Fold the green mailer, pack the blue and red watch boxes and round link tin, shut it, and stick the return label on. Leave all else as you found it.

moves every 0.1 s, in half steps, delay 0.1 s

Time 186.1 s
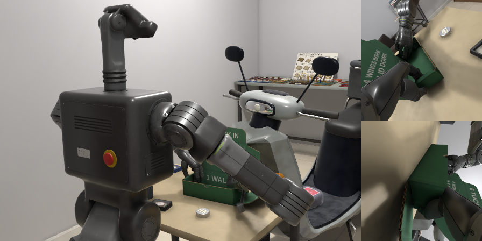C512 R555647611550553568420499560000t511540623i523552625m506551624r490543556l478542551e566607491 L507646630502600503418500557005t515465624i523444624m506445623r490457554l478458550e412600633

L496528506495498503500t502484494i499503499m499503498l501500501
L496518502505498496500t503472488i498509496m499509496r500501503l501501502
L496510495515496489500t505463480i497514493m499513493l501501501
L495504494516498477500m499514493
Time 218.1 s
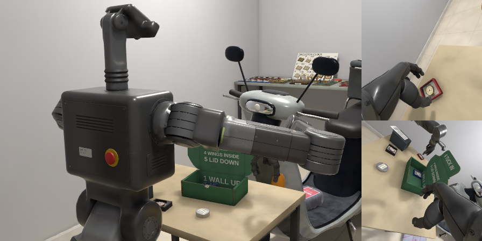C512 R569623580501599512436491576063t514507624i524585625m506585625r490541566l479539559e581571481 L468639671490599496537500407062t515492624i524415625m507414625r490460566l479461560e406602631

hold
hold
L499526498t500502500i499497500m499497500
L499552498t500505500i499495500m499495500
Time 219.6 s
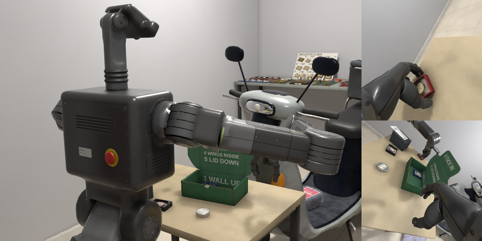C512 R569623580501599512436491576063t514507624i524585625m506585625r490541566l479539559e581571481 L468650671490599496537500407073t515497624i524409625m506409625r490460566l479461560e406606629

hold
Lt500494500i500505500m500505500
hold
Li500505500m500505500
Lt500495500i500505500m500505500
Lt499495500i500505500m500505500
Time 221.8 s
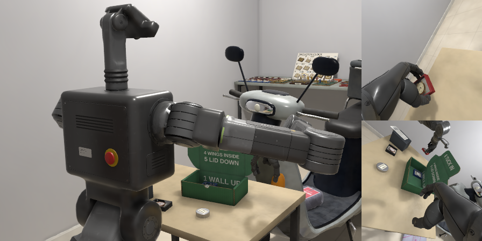C512 R569623580501599512436491576063t514507624i524585625m506585625r490541566l479539559e581571481 L468627671490599497537501407051t515487624i524420625m506420625r491459558l479460553e405592637

L497500499r499499499l500499499
hold
L506498480500516500500
L522498428500552500500r500498499
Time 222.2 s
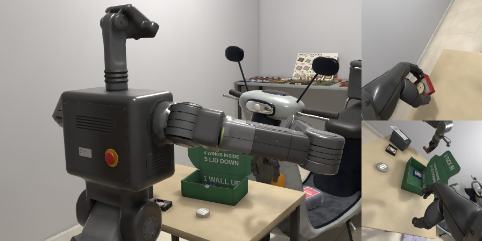C512 R569623580501599512436491576063t514507624i524585625m506585625r490541566l479539559e581571481 L468627671490599496536500407051t515487624i524420625m506420625r490458556l478459552e404592637

L535498385500582500500
L544498374500592500500
L556498382497596499500e487496500
L566500395497596499500e499492503
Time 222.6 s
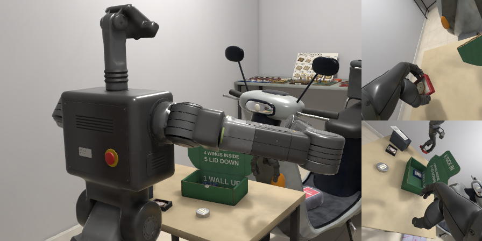C512 R569623580501599512436491576063t514507624i524585625m506585625r490541566l479539559e581571481 L476627648489599503479500402051t515487624i524420625m506420625r490457556l478458551e399593636

L575498404500596500500e513494505
L586498414500598500500e527496505
L591498425497596499500e536494507
L601500432497598499500e551492510
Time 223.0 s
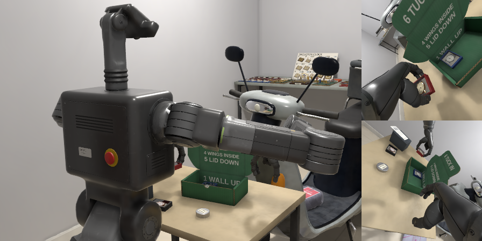C512 R569623580501599512436491576063t514507624i524585625m506585625r490541566l479539559e581571481 L493627629493599509420499440051t515487624i524420625m506420625r490457556l478458551e405592637

L605500441499596498500e566488509
L613500448499596498500e580482507
L617500457498594496500
L619500467498590496500
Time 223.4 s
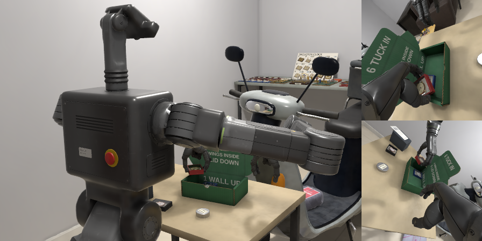C512 R569623580501599512436491576063t514507624i524585625m506585625r490541566l479539559e581571481 L516628616499599511400498506051t515487624i524420625m506420625r490457556l478458551e422588639

L612500475498580496500e612472486
L573496486498550496500e576478487
L527496496
hold
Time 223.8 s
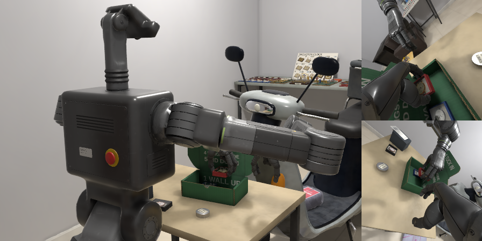C512 R570623580501599512436491576063t514507624i524585625m506585625r490541566l479539559e581571481 L536629612505599509414499550051t515487624i524420625m506420625r490457556l478458551e437584637

hold
hold
hold
hold
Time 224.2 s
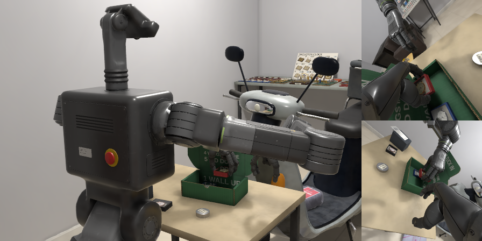C512 R569623580501599512436491576063t514507624i524585625m506585625r490541566l479539559e581571481 L535628612505599509413500550051t515487624i524420625m506420625r490457556l478458551e437584637

L499498503
hold
hold
hold
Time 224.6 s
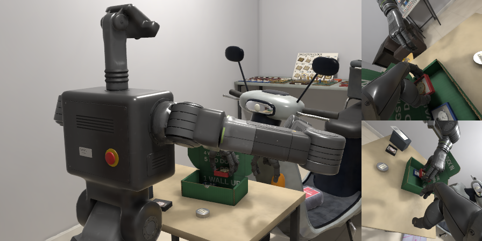C512 R569623580501599512436491576063t514507624i524585625m506585625r490541566l479539559e581571481 L536629612505599509413500550051t515487624i524420625m506420625r490457556l478458551e437584636

L499532503
L503564505
L500574504
L500564504
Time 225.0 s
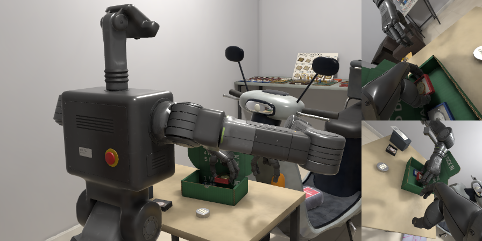C512 R569623580501599512436491576063t514507624i524585625m506585625r490541566l479539559e581571481 L536639613505600509413500550051t515487624i524420625m506420625r490457556l478458551e437590634

L499550503
L499536503502500499500
L501520502
L502512504
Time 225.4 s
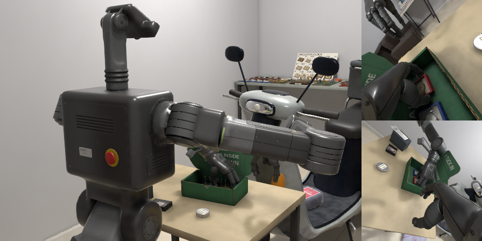C512 R569623580501599512436491576063t514507624i524585625m506585625r490541566l479539559e581571481 L537648614505599509413500550051t515487624i524420625m506420625r490457556l478458551e438594632

L499506503
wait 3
Lt500493500i500503500m500503500
L498498501t500501500i500501500m500501500
Li500499500m500499500
Lt500501500i500498500m500498500
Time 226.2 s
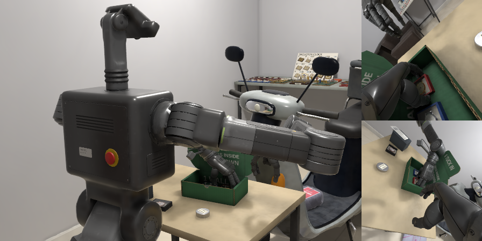C512 R569623580501599512436491576063t514507624i524585625m506585625r490541566l479539559e581571481 L537649614505599509413500550055t515489624i524418625m506418625r490457556l478458551e438594632

Lt500502500i500497500m500497500
Lt500503500i500497500m500497500
Lt500504500i500496500m500496500r500502504l500501502
Lr500501503l501503503
Lt500501500r500502507l500502505
Lr500500504
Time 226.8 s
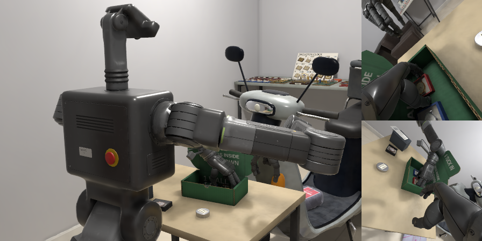C512 R569623580501599512436491576063t514507624i524585625m506585625r490541566l479539559e581571481 L537649614505599509413500550063t515492624i524414625m506414625r490458559l479461554e438594632

R470502496498496501500 L497488499r500500504l500500502
R421510490496490500500 L497474499r500500502l501500502
R383518485493486499500 L497442497r500500502e501470517
R372518484491484500500 L494400492e500450524
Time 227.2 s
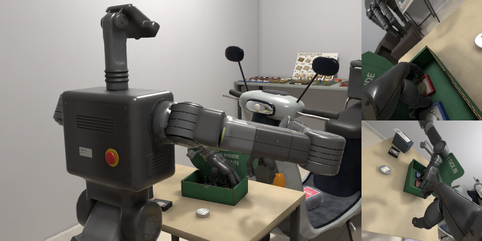C512 R559625578500599510432493573063t514507624i524585625m506585625r490541566l479539559e581572482 L537646614505599509413500550063t515492624i524414625m506414625r490459564l479461557e438591633

R365518483491484500500 L481392491500498500500r500500502l500500502
R356516483494486501500 L463420491497492499500r500501501
R355518481492486502500 L428456507497486497500r500501501
R366516482491484500500e499530564 L391476535497484497500
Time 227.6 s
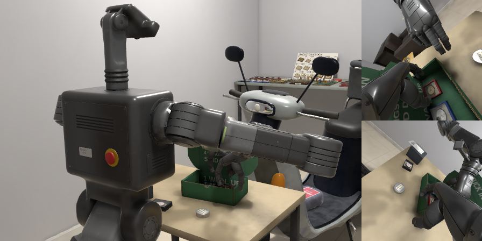C512 R530629575500600504424497565063t514507624i524585625m506585625r490541566l479539559e580578490 L532627613506599509412501547063t515492624i524414625m506414625r490459565l479461559e430584639

R400530489493486499500 L367490555497482497500
R451552494 L363494556496480495500
R485552496498496501500 L367492555496480495500
R498528496 L374490547497480497500e358468484
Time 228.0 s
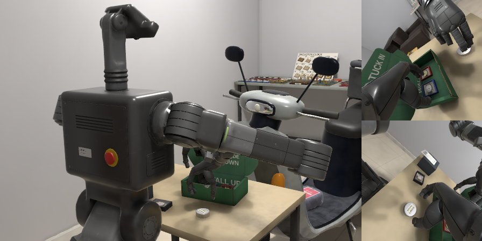C512 R513638572500600500420500559063t514507624i524586625m506585625r490541566l479539559e579584497 L504625624508599508406505534063t515492624i524414625m506414625r490459566l479461560e398582640

L381490544498482496500e367460473
R502498499 L380490544498480496500e370456461
L408492534497484499500
L455496516
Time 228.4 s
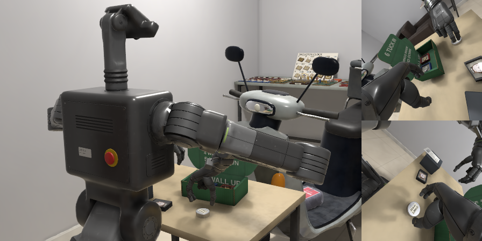C512 R513640572500600500419500559063t514507624i524586625m506585625r490541566l479539559e579584497 L479623633510599507402509519063t515492624i524414625m506414625r490459566l479461560e372574633

L491498504
hold
hold
hold
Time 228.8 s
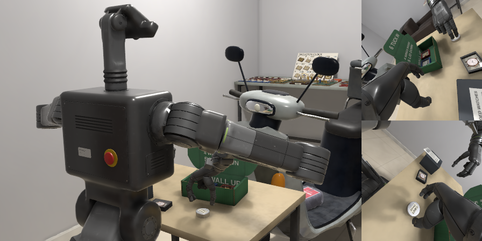C512 R513640572500600500419500559063t514507624i524586625m506585625r490541566l479539559e579584497 L476623634510599507402508518063t515492624i524414625m506414625r490459566l479461560e371573633

R497526499t501499500i500502500m500502500
R497550499
R499552498
R501536497t500499500
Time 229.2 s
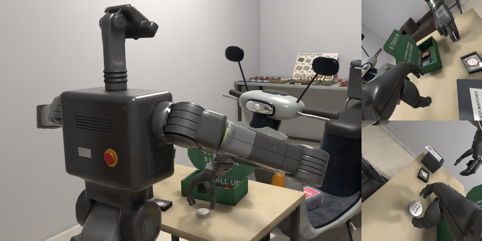C512 R513646572500600500419500559065t515507624i524587625m506587625r490541566l479539559e577588497 L476623634510599507402508518063t515492624i524414625m506414625r490459566l479461560e371573633

R499520498
hold
hold
hold
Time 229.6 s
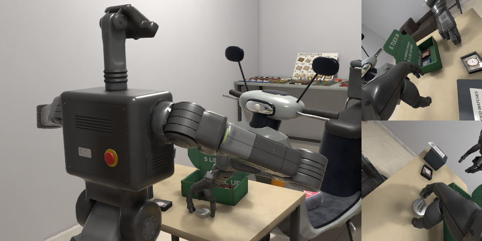C512 R513650572500600500419500559066t515506624i524587625m506587625r490541566l479539559e577589497 L476623634510599507402508518063t515492624i524414625m506414625r490459566l479461560e371573633

hold
R502498499
R504498498
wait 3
Rt500506500i500495500m500495500
hold
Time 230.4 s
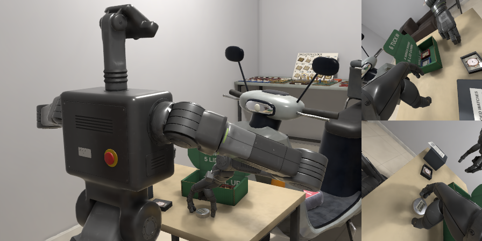C512 R513650572500600500419500559066t515506624i524587625m506587625r490541566l479539559e577589497 L476623634510599507402508518063t515492624i524414625m506414625r490459566l479461560e371573633

Rt500506500i500495500m500495500
Rt500505500i500495500m500495500
Rt500504500i500495500m500495500
Rt500504500i500495500m500495500
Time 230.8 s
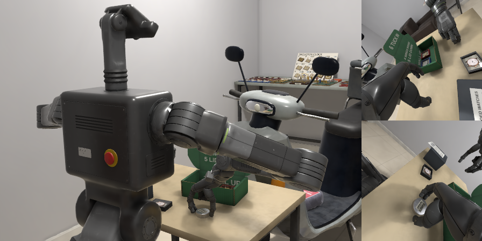C512 R513650572500600500419500559052t515513624i524580625m506580625r490541566l479539559e577589497 L476623634510599507402508518063t515492624i524414625m506414625r490459566l479461560e371573633

Rt500504500i500495500m500495500
Rt500504500i500495500m500495500
Rt500504500i500495500m500495500
Rt500499500i500495500m500500499
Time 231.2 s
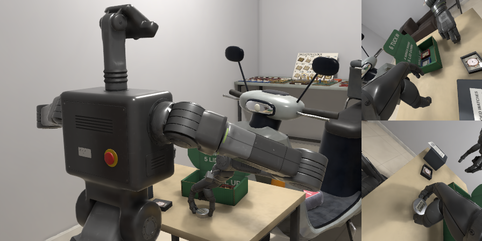C512 R513650572500600500419500559044t515516624i524575625m506575626r490541566l479539559e577589497 L476623634510599507402508518063t515492624i524414625m506414625r490459566l479461560e371573633

Rt500504500i500499500m500498499
Rt500510499i500498500m500496499r500500498l500500498
Rt501515498i499496499m500494499r500500497
Rl500500497
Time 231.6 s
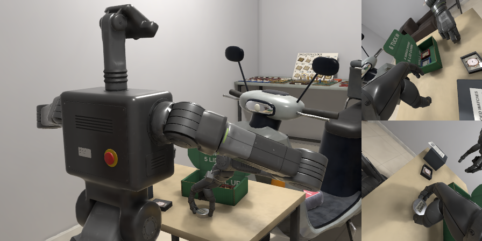C512 R513650572500600500419500559042t515517624i524574626m506575625r490541565l479539558e577589497 L476623634510599507402508518063t515492624i524414625m506414625r490459566l479461560e371573633

R500496500t501514497i499493498m500492498r500500497
R500488500t501513498r500500497l501501498
R500470500l501501498
R500448500r500500497l500501498
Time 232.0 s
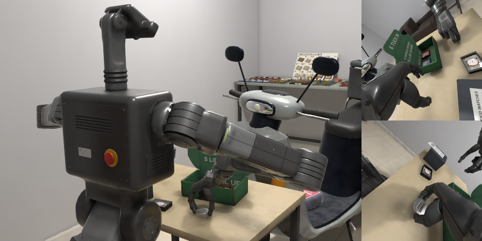C512 R513648572500600500419500559041t516518624i523573625m507574625r490541561l479540555e577588497 L476623634510599507402508518063t515492624i524414625m506414625r490459566l479461560e371573633

R500422500
R502394499t500514498i500494499r500501497l500500498
R501406497e514456507
R499450498l500501498
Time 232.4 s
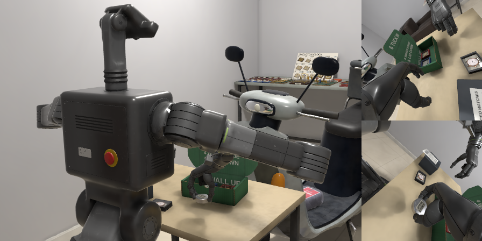C512 R513630572500600500419500559041t515517624i524573625m507574625r490541558l479541553e580580498 L476623634510599507402508518063t515492624i524414625m506414625r490459566l479461560e371573633

Rt501514498r499501498
hold
hold
hold
R509500544500496500500
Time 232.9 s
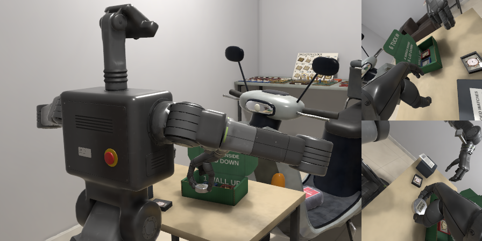C512 R513627572500600500419500559041t515517624i524573625m507574625r490542556l478542551e581579498 L476623634510599507402508518063t515492624i524414625m506414625r490459566l479461560e371573633

R519502590500492500500
R525502612500492500500
R524502610500492500500
R525502607502490499500
